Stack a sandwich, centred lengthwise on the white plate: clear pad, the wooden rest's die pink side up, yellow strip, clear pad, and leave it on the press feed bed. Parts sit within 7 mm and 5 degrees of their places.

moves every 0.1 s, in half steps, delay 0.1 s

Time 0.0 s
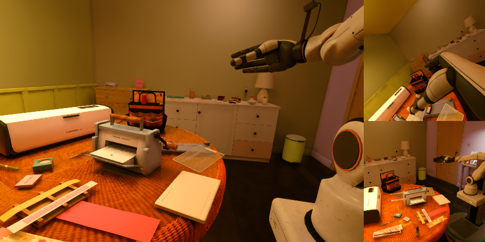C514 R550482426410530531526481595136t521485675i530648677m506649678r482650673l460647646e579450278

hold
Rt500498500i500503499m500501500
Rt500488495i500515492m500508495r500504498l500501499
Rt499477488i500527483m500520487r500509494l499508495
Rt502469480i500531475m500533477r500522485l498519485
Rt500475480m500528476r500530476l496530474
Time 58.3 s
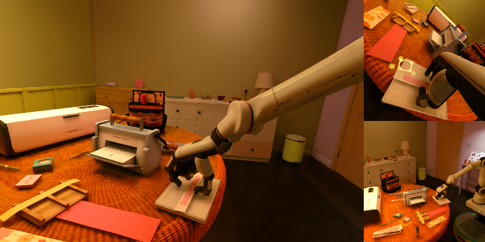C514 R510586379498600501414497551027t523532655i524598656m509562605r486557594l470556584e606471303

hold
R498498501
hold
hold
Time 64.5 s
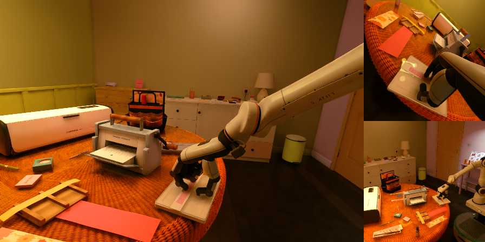C514 R514586377496600502409495542011t525543655i525591656m509562605r486557594l470556584e608471301

hold
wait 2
R503498497
R505498497i500499501
R505500497
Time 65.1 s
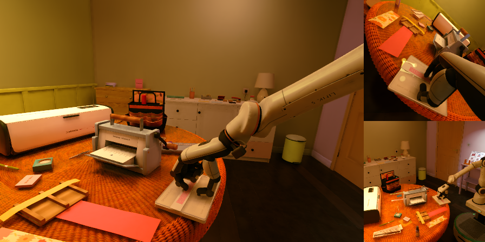C514 R514586376496600502409495542012t525543655i524591656m509562605r486557594l470556584e609471300

R505500497i500499500
hold
hold
Ri500499500
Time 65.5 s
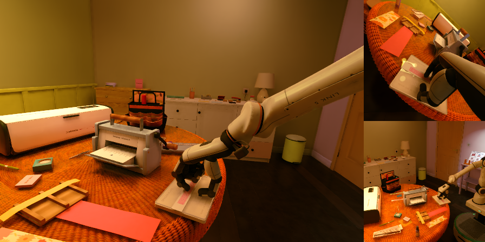C514 R515586376496600502409495542011t525543655i525590657m509562605r486557594l470556584e609471300

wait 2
R501498498
R500496500
R501496502
R504496507
R508498517
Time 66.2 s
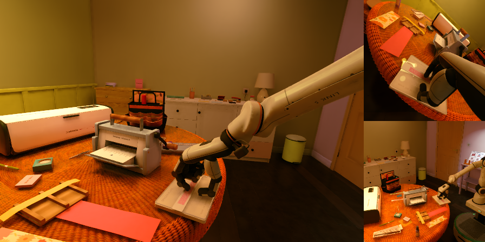C514 R515586376496600502409495542011t525543655i525590657m509562605r486557594l470556584e609471300

R511498528
R513500529
R512500524
R506500514
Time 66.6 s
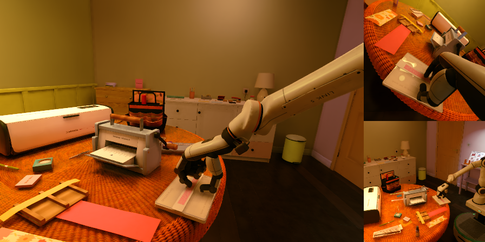C514 R517586381496600502409496542011t525543655i525590657m509562605r486557594l470556584e608471302

R503502505
R501504498500500500500
R503502497
R505500495
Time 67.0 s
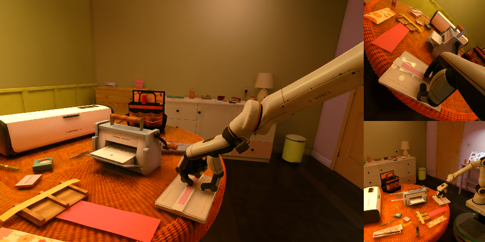C514 R518586383496600502409496542011t525543655i525590657m509562605r486557594l470556584e607471303

R507500496
R507500496
R505500495
Ri500501500
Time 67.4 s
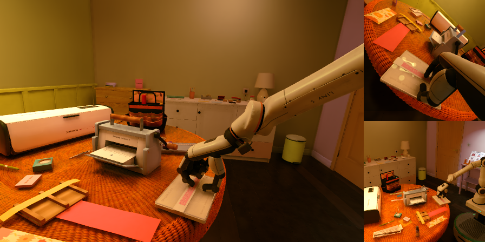C514 R519586382496600502409495542011t525543655i525590657m509562605r486557594l470556584e608471302

hold
hold
R502496501
R500492500
R498484499
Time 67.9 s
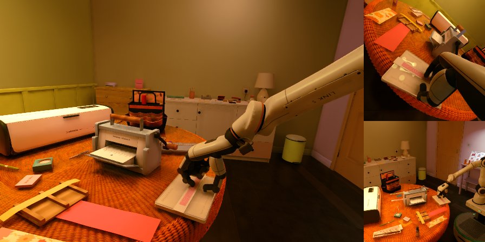C514 R520586382496600502409496542011t525543655i525591656m509562605r486557594l470556584e608471301

R494476498t500497500i500503500
R481470493t499493500i499506500
R464468488
R443474480
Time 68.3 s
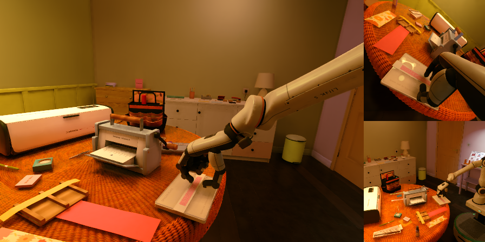C514 R519582381496600502409495542013t525542655i525592657m509562605r486557594l470556584e610471300

R426478475498500499500t500499500
R411482468
R406484467500500500500
R404486466
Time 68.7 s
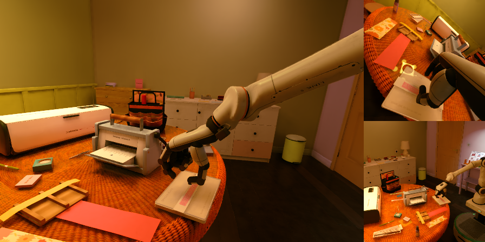C514 R503577376497600501409497542021t524537655i524597657m509562605r486557594l470556584e606471303

R402488466500500500500
R399488467
R401490469
R401492474
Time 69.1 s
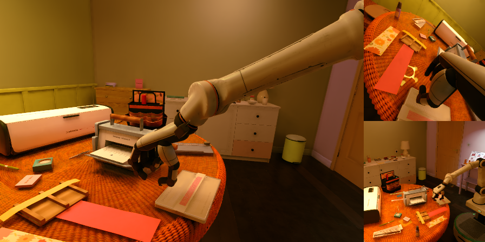C514 R481574369499600501409498542021t524537655i524597657m509562605r486557594l470556584e595473308

R400496480499500502500
R398502487
R400506492
R397506495499502502500
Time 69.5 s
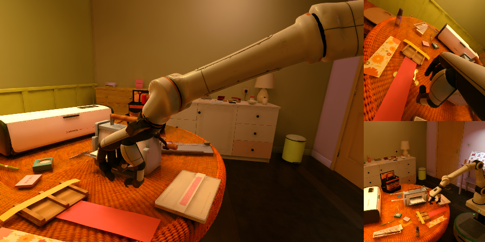C514 R459574365499600501409499542021t524537655i524597657m509562605r486557594l470556584e580478312

R397506497
R399508498
R401508499
R399506498
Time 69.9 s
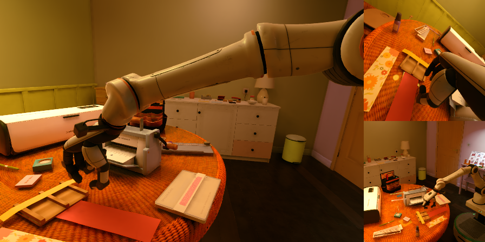C514 R437575364500600500410500543021t524537655i524597657m509562605r486557594l470556584e562488317

R399508498499500502500
R413508498
R427506500
R448500502
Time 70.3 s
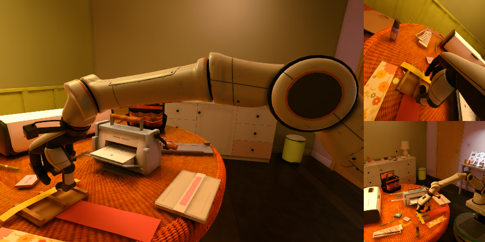C514 R418577363501600500410501543021t524537655i524597657m509562605r486557594l470556584e545505320

R466500501
R485498500501500502500
hold
hold
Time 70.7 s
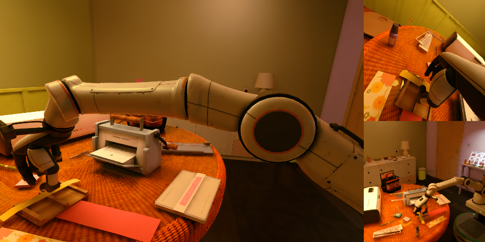C514 R407578363500600500410500543021t524537655i524597657m509562605r486557594l470556584e538516321

R502498501
R502500501
R500508500
R500518500
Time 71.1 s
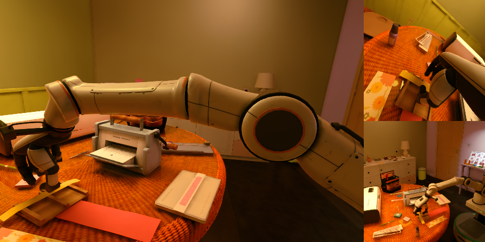C514 R407578363500600500410499543021t524537655i524597657m509562605r486557594l470556584e538515321

R501530498
R501532498
R501528498
R502522499t500504500i500497500
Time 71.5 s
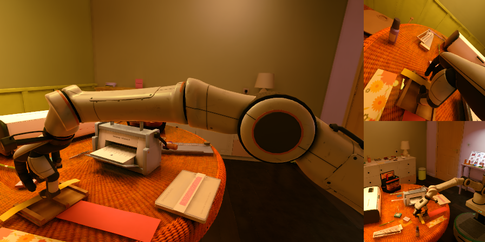C514 R407583363500600500410500543021t524537655i524597657m509562605r486557594l470556584e537516321

R502514501t501506500i501491500
R502506501i501490500
Ri501495500
Ri501497500
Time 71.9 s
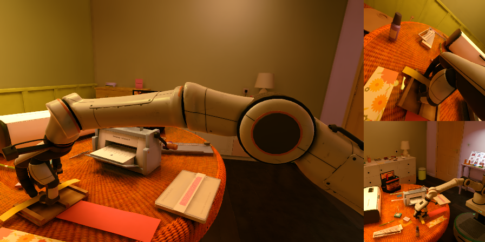C514 R407588363500600500410499543012t524542655i525589657m509562605r486557594l470556584e537516321

Ri500498500
Rt500502500
Rt500504500
Rt500501499i500498499r500500499l500500499
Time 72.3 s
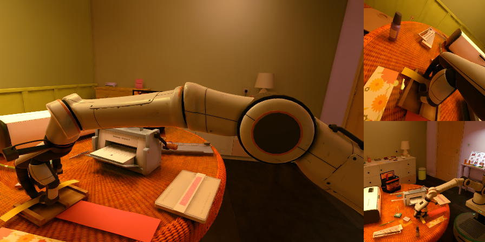C514 R407588363500600500410499543009t525543655i525587657m509562605r486557594l470556584e537516321

Rt500501499m500500498r500500497l500500498
Rt500499500i500499500m500500501r500500501l500500501
Rt500501500i500499500m500500499r500500499l500500499
Rm500500498r500500498
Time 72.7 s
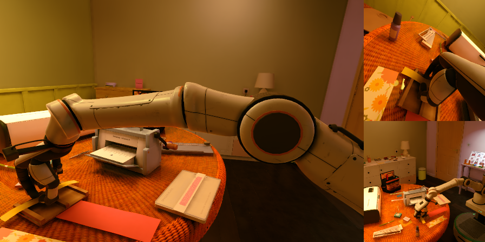C514 R407588363500600500410499543007t525545654i525585656m509562604r486557592l470556583e537516321

Rm499500501r500500501l500500501
Rt500502500m499500500r500500499l501500500
Rm500500499r500501499l501500499
Rm500501497r500501497l501501497
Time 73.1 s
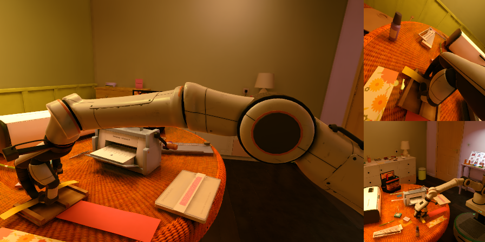C514 R407588363500600500410499543005t525546654i525585657m509561604r486557593l469555584e537516321

hold
hold
hold
R502492499
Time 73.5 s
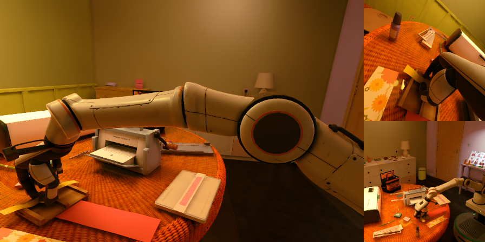C514 R407588363500600500410499543005t525547654i525585656m509562601r486558590l470556581e537516321

R502488499m500500501r500500501l500499501
R502478499
R502470499i500501500
R503458497i500499500m500500501
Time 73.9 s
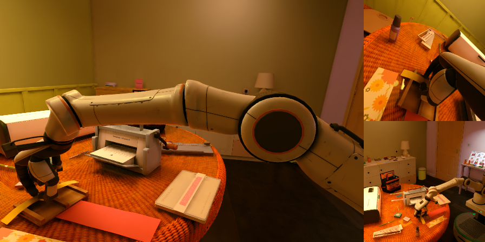C514 R407585363499600500410499543005t525547654i525585657m509562602r486558591l470556582e538516321

R506450493i500501500r500500501
R507442491l501500501
R509440492
R512440493
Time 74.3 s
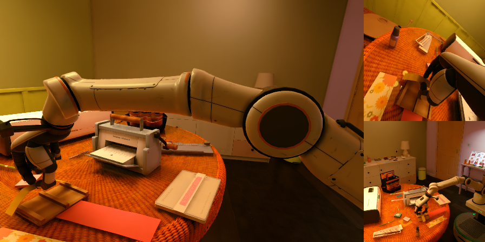C514 R408574362499600501410499543005t525547654i525586657m509562603r486558592l470555583e539513320

R520446495
R534458497i500499500
R552470500
R570480503r500500499l500500499
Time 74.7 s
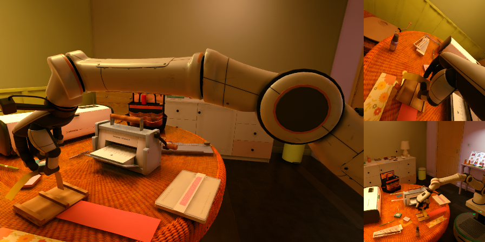C514 R413564361499600501410499543005t525547654i525586657m509562603r486558592l470555583e543507319

R581490507500498500500
R586496506
R587498508499498498500
R590498507
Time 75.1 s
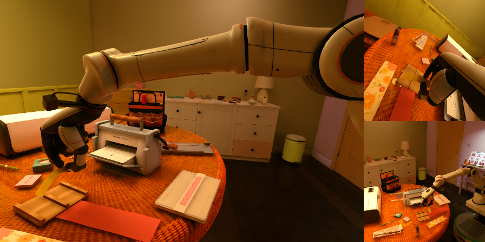C514 R430562362498600501409498542005t525547654i525585657m509562603r486558591l470555582e558491316

R590498507r500500501l500500501
R590498507
R589498509499498498500
R589498509
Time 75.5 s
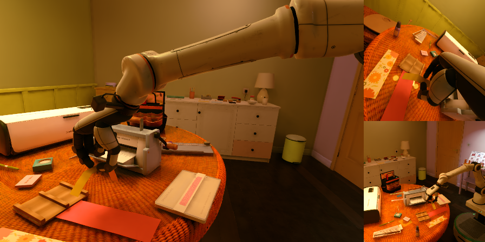C514 R450562363498600500409498541005t525547654i525585657m509562603r486557592l470555583e574481313

R588498511501498498500
R587498515m500500501
R586498519
R585498524499498498500
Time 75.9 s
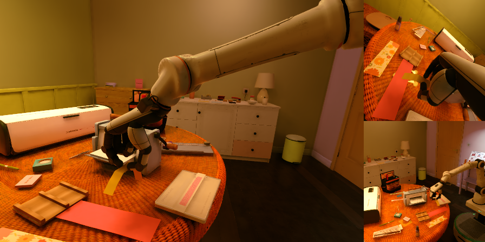C514 R466562365498600501409498540005t525547654i525585657m509562603r486558592l470555583e588475309

R585498531
R583498536
R581498538
R579496537
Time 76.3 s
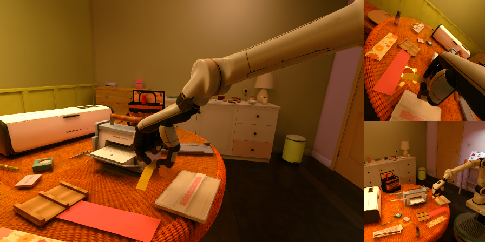C514 R487562372498600501408498540005t525547654i525585657m509562603r486558592l470555583e600472306

R581498538
R581498538
R577498537499498498500
R571498535
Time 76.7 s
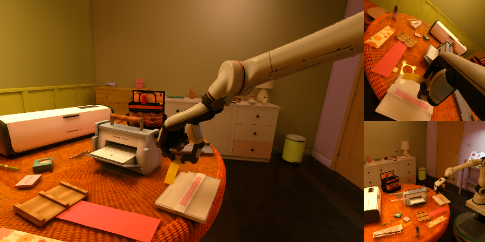C514 R504562380498600500408498540005t525547654i525585657m509562603r486558592l470555583e607471302

R560500530
R542498520
R527498514
hold
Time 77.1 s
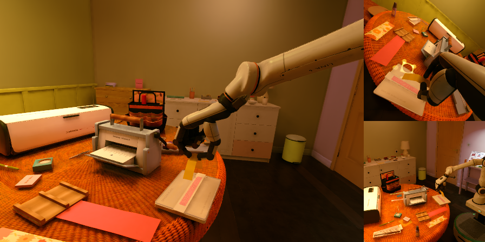C514 R515562385498600500408499539005t525547654i525585657m509562603r486558592l470555583e610471299

hold
R500500500
hold
hold
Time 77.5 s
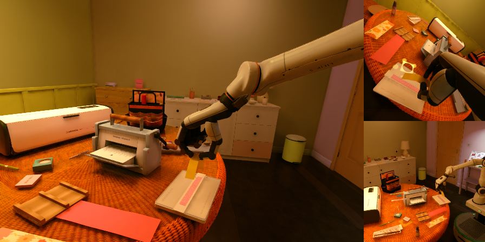C514 R516562386499600500408499539005t525547654i525585657m509562603r486558592l470555583e610471299

R501506498
R499516496500502500500
R498528491500504500500
R497534489502504501500
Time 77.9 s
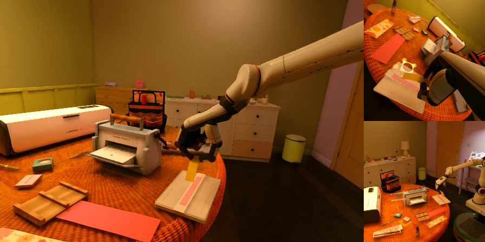C514 R516564386499600500408500539005t525547654i525585657m509562603r486558592l470555583e610471299

R496534484
R495528482
R493526479500500500500
R493526481
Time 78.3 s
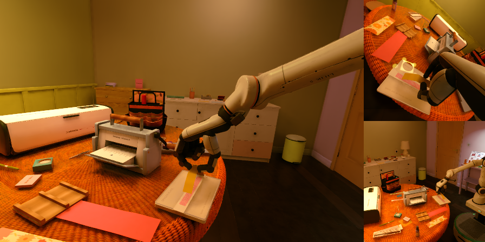C514 R515572382499600501409499541005t525547654i525585657m509562603r486558592l470555583e610471299

R493528481
R494528484
R496526486
R497524489
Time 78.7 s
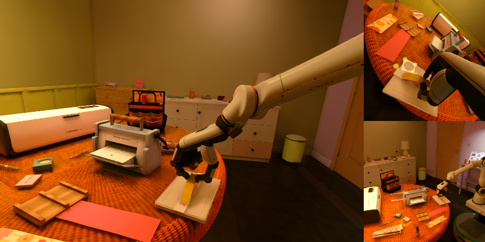C514 R513578378500600500409499541005t525547654i525585657m509562603r486558592l470555583e609471300

R498524491
R498522493
R499520496
R501518498
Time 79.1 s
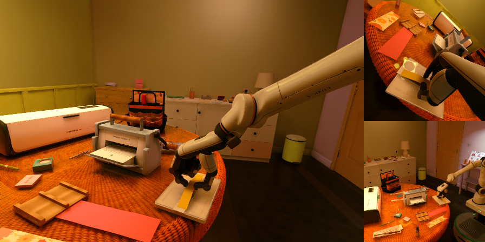C514 R513583377499600500409499541005t525547654i525585657m509562603r486558592l470555583e608471301

R500512500
R500506500
hold
hold
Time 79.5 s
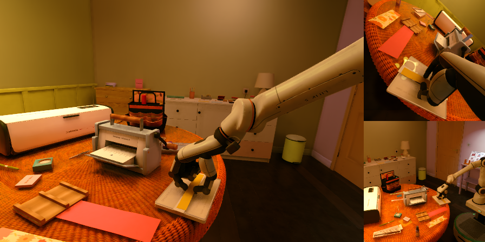C514 R513586377499600500409499541005t525547654i525585657m509562603r486558592l470555583e607471302

hold
R500500500500502500500
R500500500500504500500
R500500500500504500500
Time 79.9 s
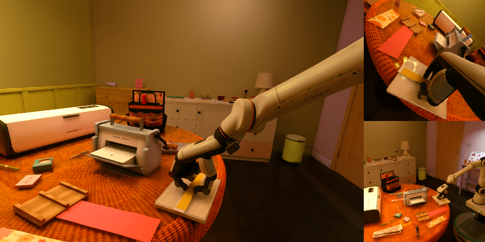C514 R513586377499600500409499542005t525547654i525585657m509562603r486558592l470555583e607471302

R500498500500504500500
R501498498500504500500
R501498498500504500500
hold
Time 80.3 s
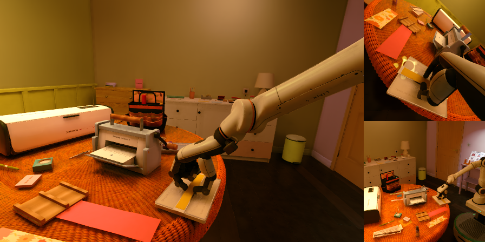C514 R513586377499600500411499545005t525547654i525585657m509562603r486558592l470555583e607471302

R502500501
hold
R500500500
hold
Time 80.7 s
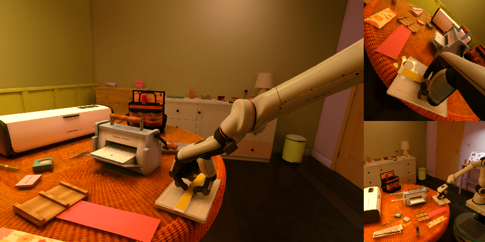C514 R513586377499600500411499545005t525547654i525585657m509562603r486558592l470555583e607471302

hold
Rt500499500
R498500501i500501500
Rt500498501i500502500m500500501r500500501l501500501
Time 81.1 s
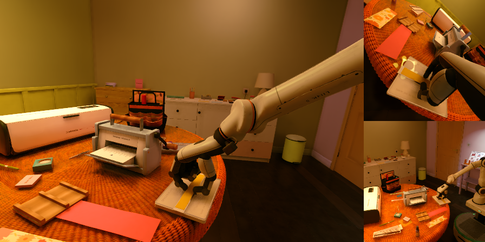C514 R513586377499600500411499545005t525547654i525585657m509562603r486558592l470555583e607471302

R495498503i500503500m500500502r500500502l501500502
Rt500496500i499504500
R498498501t500496500l500500501
hold
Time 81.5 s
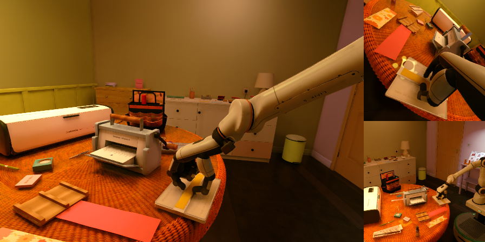C514 R512586377500600500411500545010t525544655i525589657m509562605r486558594l470555585e606471303

Rt500499500
hold
hold
R502498499t500503500i500497500
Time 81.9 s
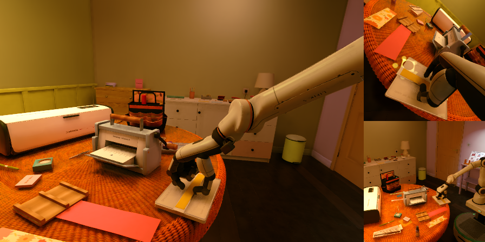C514 R511586377499600500411499545012t525542655i525590657m509562605r486558594l470555585e606471303

R505498497t500502500i500499500m500500499r499500499l500500499
R505498497i500499499m500500498r499500498l500500498
R505498497t500501499i500499499m500500498
R505498497t500501500m500500498r500500498
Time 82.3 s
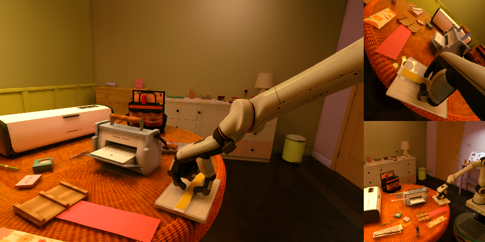C514 R512586377499600500411499545010t525544655i525589656m509562604r486557592l469555584e607471302

R505498497l501501499
hold
hold
hold
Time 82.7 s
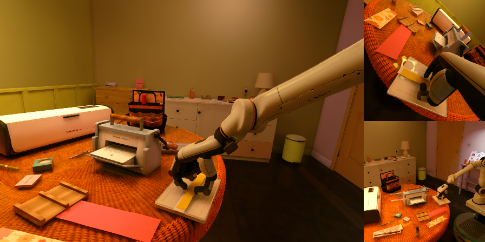C514 R513585377499600500411499545008t525545655i525588656m509562602r486557591l470556582e607471302

hold
hold
hold
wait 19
R502498501501500502500i500500501m500500503r500500503l500499502
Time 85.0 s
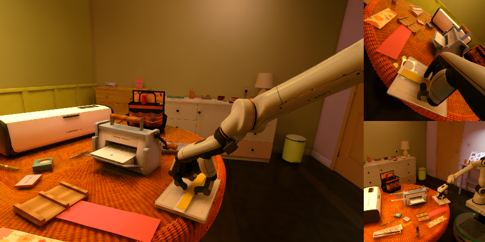C514 R513586377499600500411499545008t525545655i525588656m509562602r486557591l470556582e607471302

hold
R502500499503500505500
R502500499503500505500
R502498499502500507500
